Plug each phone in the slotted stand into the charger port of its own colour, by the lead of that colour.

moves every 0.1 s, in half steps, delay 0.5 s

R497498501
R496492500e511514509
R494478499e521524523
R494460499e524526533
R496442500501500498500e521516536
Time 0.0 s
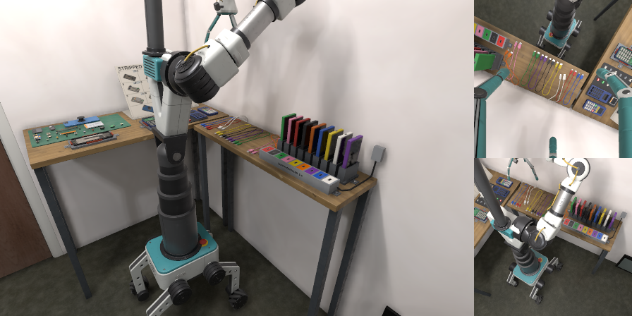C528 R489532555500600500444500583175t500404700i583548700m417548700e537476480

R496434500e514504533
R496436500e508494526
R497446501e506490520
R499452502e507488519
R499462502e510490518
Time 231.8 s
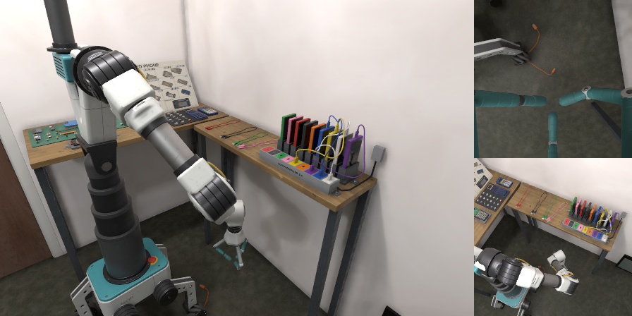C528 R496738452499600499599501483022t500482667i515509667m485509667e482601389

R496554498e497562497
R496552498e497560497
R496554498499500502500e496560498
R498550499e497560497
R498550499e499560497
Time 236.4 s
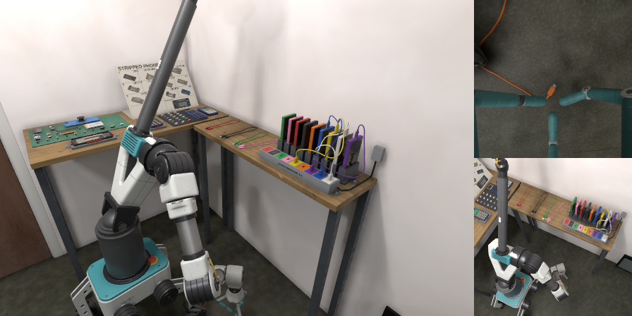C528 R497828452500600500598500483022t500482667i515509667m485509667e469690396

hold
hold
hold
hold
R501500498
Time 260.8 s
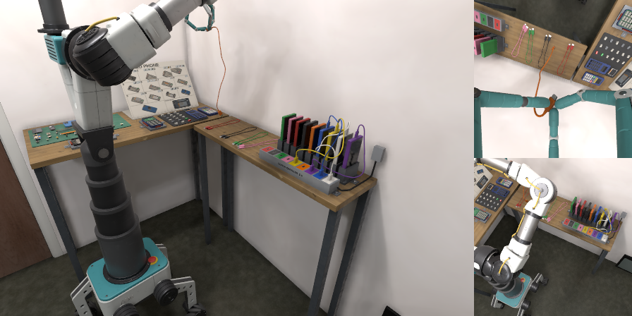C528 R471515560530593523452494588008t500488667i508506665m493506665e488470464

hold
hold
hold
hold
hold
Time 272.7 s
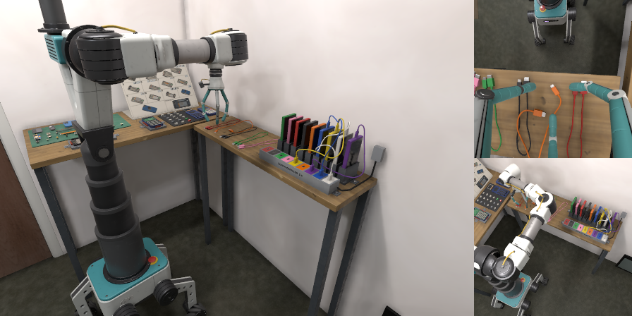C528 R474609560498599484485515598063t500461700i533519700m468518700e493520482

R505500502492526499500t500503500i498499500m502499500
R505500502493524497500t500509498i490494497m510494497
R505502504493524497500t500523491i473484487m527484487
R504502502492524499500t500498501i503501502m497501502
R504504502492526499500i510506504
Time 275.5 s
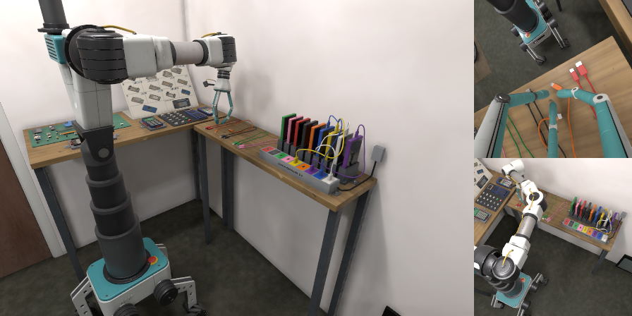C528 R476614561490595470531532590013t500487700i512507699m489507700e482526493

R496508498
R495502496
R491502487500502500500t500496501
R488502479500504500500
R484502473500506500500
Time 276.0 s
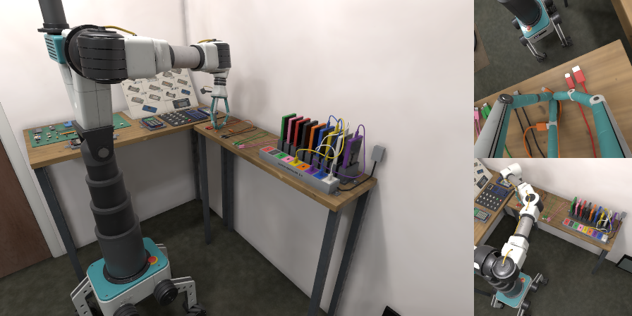C528 R475621563492595470525531592000t500494698i505503697m495503698e479530495

R483502470500508500500t500498501e527492475
R483502470500508500500
R482502468500508500500i501500500
R482502468499508502500
R483502470499508502500t500501500
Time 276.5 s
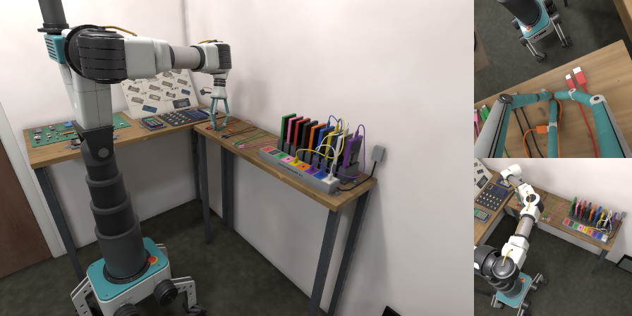C528 R474621561492595470526531591008t500489699i508505699m491505699e482529493

R486502478
R491502487500504500500
hold
Rt500501500
hold
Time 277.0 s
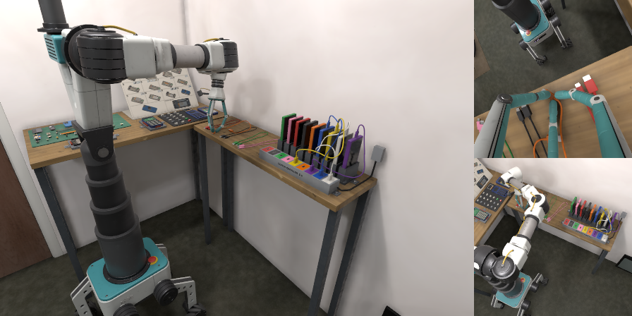C528 R471621555491595471531531590010t500488700i509505699m491506699e488528487

hold
Rm500498501
hold
Rt500502500
Rm500498500
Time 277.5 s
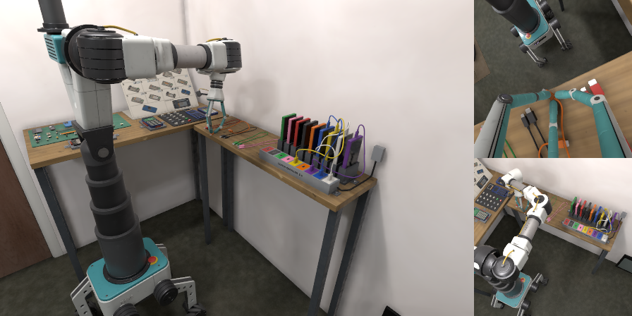C528 R470621554490595471533531589010t500488700i509505699m491506699e489527486

hold
Rt500502499
hold
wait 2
Rt500502500
hold
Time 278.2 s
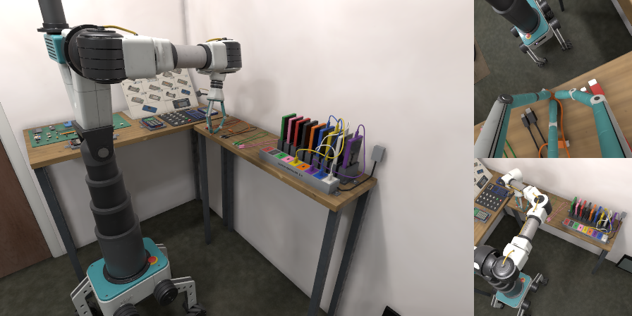C528 R470621553490595471533531589009t500489699i509505699m491505700e489527486

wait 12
Rt500501499
hold
hold
Rm500499500
hold
hold
Rt500501501i500500501
hold
Rm501500500
Rm501500500
Rt500499500
Ri500501500
R497502497
R494502493
R494502489i500501500m500500499
R492502483
R491502481501500498500
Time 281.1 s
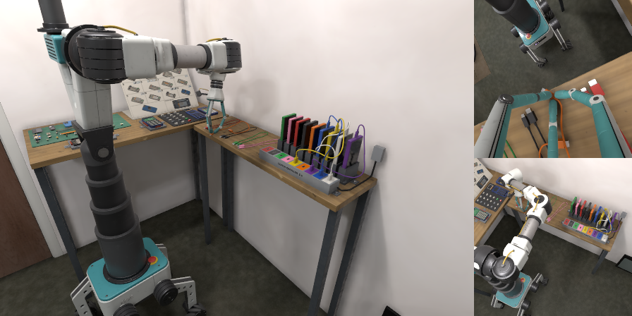C528 R470621553490595471533531589008t500490699i509505700m491505700e489528486

R490502482507500490500m500499500
R490502484514500480500
R489500486521500472500i501500501m500500501e525470474
R488500488524500467500
R488500488526500468500i502500501
R488502488526500468500t500501500
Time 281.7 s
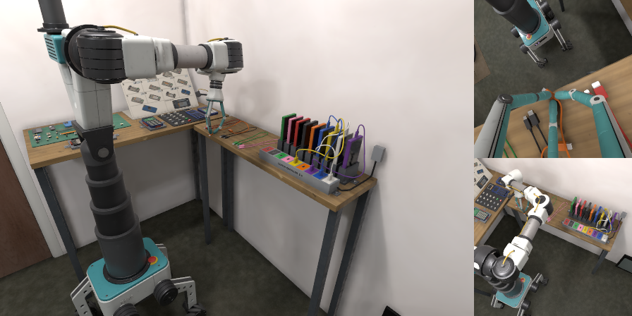C528 R469621551490595471533530590008t500489699i508506699m491505699e491527484

R490502489526500468500
R489502491526500468500
R493502492520500476500
Rt500502500
R498502499
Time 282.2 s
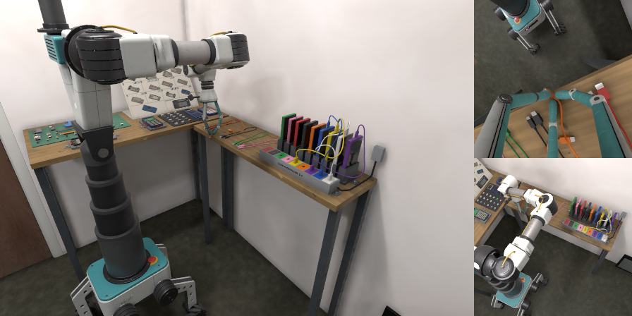C528 R468621550510599486537509593009t500489700i509506700m491505700e495521479

hold
Rt500502499i501499500
R500502500t500503499
Ri500499500m501500500
Rt500502500i496498501m505497500
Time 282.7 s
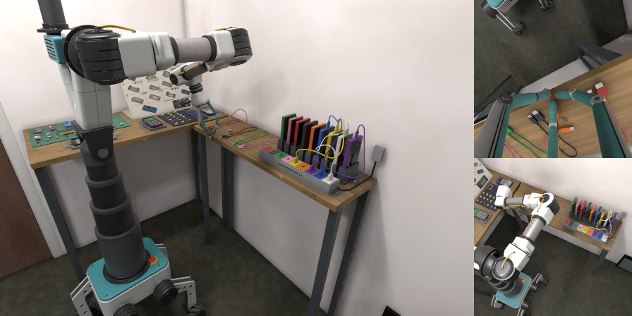C528 R468621549527596500537490593009t500488700i510506700m491505700e496519478

Rt500501500i496498500
Ri495497500m500500499
Ri494497499
hold
Ri495497499
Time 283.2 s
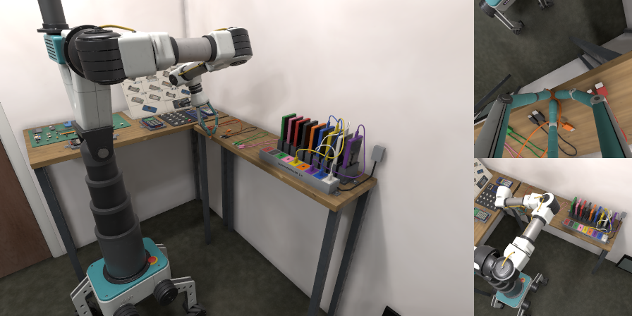C528 R468621549527596500537490592009t500488700i509505699m491505700e496519478

Ri495497499
Rm500501500
hold
Ri498499499
Rt500510497i491495496m509495497
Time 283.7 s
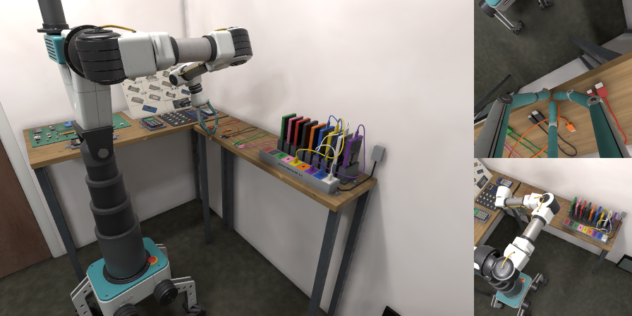C528 R468621549527596500537490592006t500488700i505503700m491505699e496519478

hold
Ri491495496
Ri490495496
Rt500510496i489494495m509495496
Rt500511496i487494495m510495496
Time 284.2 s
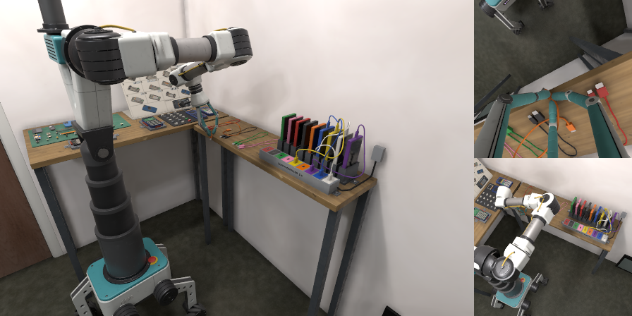C528 R468622549527596500537490592005t500487700i503502700m491505699e496519478

Rt500507497i491496496m507497497
Rt500507498
R498492499
R492482494
R487468490e501476498
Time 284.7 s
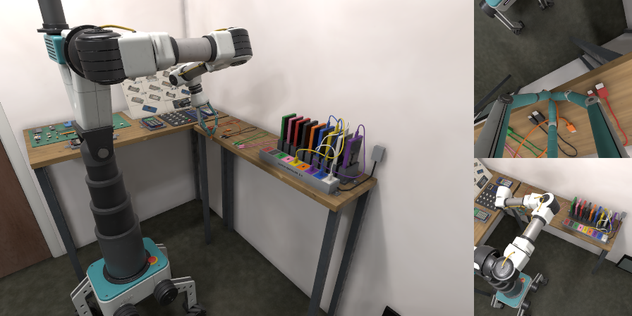C528 R467622549527596500537490592001t500490699i502500699m493503698e496519478

R482452487
R480440486t500505498i490495496m509496497
R480432486t500507497i489494495m510495496
R484444491t500504498i491496496m508496497
R491464496
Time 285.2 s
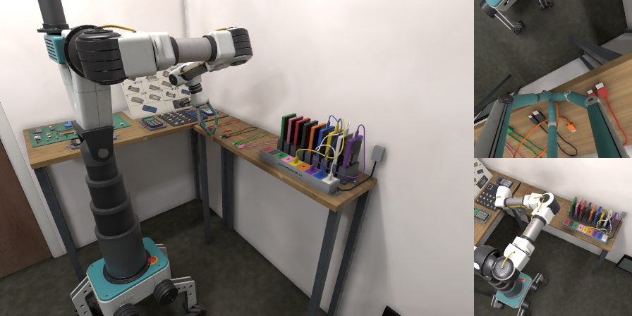C528 R467620549527596500537490592000t500493698i502500699m492503699e496518478

R495484498
Rt500497501i496498500m499501501
Rt500502499i493496497m506497498
Rt500504499i491495496m508496497
Rt500505499
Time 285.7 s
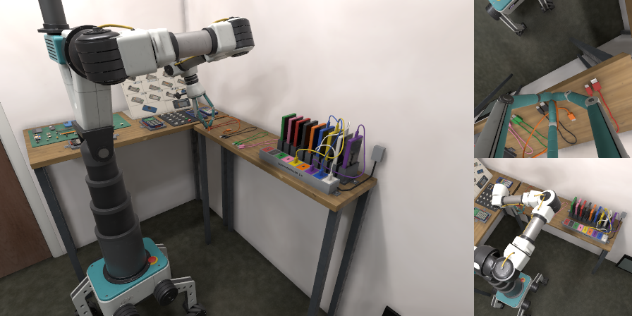C528 R464609546527596500537489592000t500492698i502501699m492504699e497511476

hold
hold
Rt500505499i490496496m510496497
Rt500506498i489495495m511495496
R503474503502506501500t500497501i497499500m499502501
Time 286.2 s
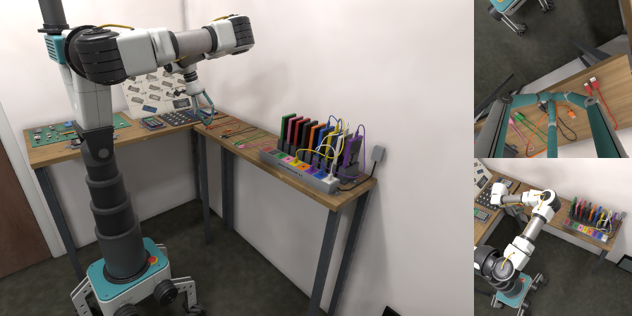C528 R464608546527596500537490592000t500491698i502500700m492503699e497510476

R510440507504512502500t500503499i493497497m505498498
R521398512506520505500t500506498i490495495m509496496e511448472
R529370513508526506500e509432467
R535352516510532507500m509496497e510426458
R535344516512534508500i490495496e504426462
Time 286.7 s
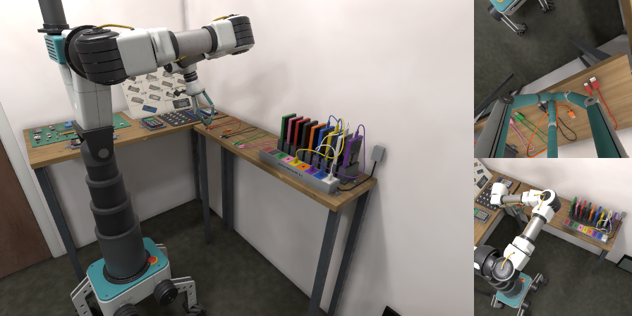C528 R464608546527596500537490592000t500492699i502501700m492504699e497510476

R535342516512534508500
R535342516512532508500
R535342516510532507500
R535342516510534507500
R532342517510534507500e483438479
